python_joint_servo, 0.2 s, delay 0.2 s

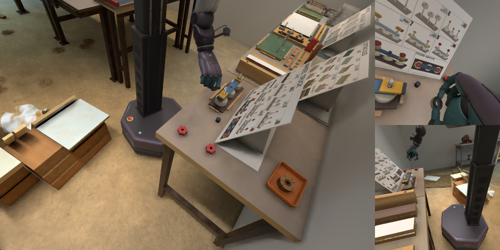R joints 8 61 -5 123 -6 -41 6, 453 -70 954, 0 0 -100, 99 -17 0, 11, tips 17 29 106, 18 64 108, 6 45 65, -10 43 57, -22 41 53. Torso joints 925. Base. Camera 794 -542 1412, -40 48 -78, 61 77 17
arm.servo_j([0.143, 1.061, -0.084, 2.142, -0.098, -0.708, 0.109])
arm.gripper.move(0.011)
arm.move_thumb(0.017, 0.029, 0.106)
arm.move_index(0.018, 0.064, 0.108)
arm.move_middle(0.006, 0.045, 0.065)
arm.move_ring(-0.010, 0.043, 0.057)
arm.move_little(-0.022, 0.041, 0.053)
torso.move(0.925)
base.move(0.000, 0.000, 0.000)

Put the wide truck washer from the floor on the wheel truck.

arm.servo_j([-0.034, 1.082, -0.034, 2.084, -0.017, -0.668, 0.049])
arm.gripper.move(0.000)
arm.move_thumb(0.017, 0.030, 0.105)
arm.move_index(0.019, 0.058, 0.105)
arm.move_middle(0.006, 0.044, 0.065)
arm.move_little(-0.021, 0.041, 0.052)
